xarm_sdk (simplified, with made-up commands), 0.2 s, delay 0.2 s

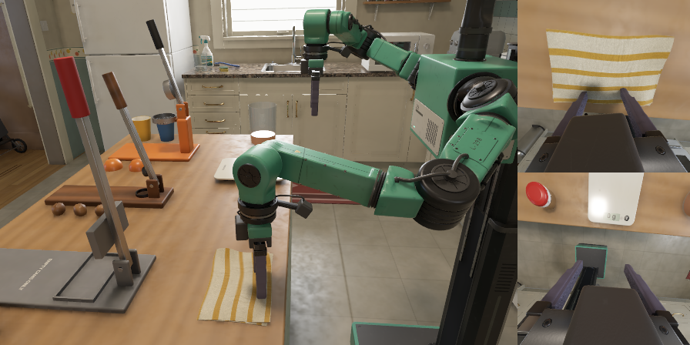R 399 -132 220, 0 0 -100, 0 -100 0, 80. L 512 375 15, 0 0 -100, 18 -98 0, 63. Camera 445 932 485, 10 -91 -41, -99 -10 -2
right.set_servo_cartesian([398.8, -131.8, 220.2, 179.9, 0.1, -0.1])
right.set_gripper_position(850)
left.set_servo_cartesian([511.6, 374.9, 14.9, -179.8, -0.3, 10.6])
left.set_gripper_position(670)

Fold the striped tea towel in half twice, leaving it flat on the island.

right.set_servo_cartesian([399.7, -131.5, 219.8, 180.0, 0.1, 0.0])
left.set_servo_cartesian([506.1, 329.1, 9.9, -179.9, 0.2, 10.5])
left.set_gripper_position(684)
